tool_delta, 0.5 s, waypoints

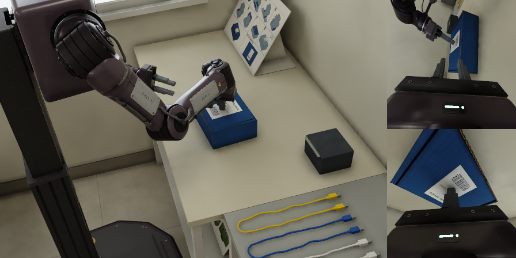R 23 1005 1309, 10 94 33, -96 0 28, 0. L -157 968 1389, 92 19 -34, -23 97 -8, 30. Base. Camera 1099, -5 64 76, 100 8 0

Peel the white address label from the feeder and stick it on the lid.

R502499505500500500500 L499500498500500500500 B500500500
